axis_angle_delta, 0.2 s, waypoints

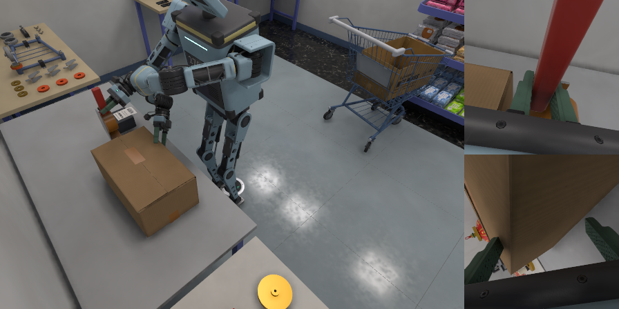R 412 70 152, 58 59 -56, -39 -41 -83, 110. L 560 -116 319, 94 2 -34, 1 -100 -3, 22. Base. Camera 767 1032 1098, -44 -52 -73, -76 65 -1

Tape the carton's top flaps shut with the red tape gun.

right position: -0.1 -0.1 -0.5; rotation: -0.65 0.76 0.01 1.0
left position: 0.1 0.5 -0.4; rotation: -0.88 0.45 0.12 0.3; gripper: 0.0
base: 0.0 0.0 0.0
